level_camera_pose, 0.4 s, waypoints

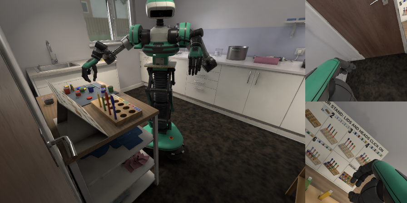R -405 271 853, -4 100 -4, -72 -5 -69, 17, tips 15 31 125, 24 63 125, 6 63 126, -10 40 66, -22 39 60. L 225 219 821, 0 100 0, 23 0 97, 96, tips 15 12 123, 21 -106 124, 4 -106 125, -13 -107 122, -28 -104 102. Base. Camera 1347, -1 46 89, 100 3 0
R399568463496600496428495431017t500500500i500500500m500500500r500500500l500500500 L556555455500600500523500597096t500500500i500500500m500500500r500500500l500500500 B500500500

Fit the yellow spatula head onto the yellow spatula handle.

R372572489497600498429497430017r500499500l501500500
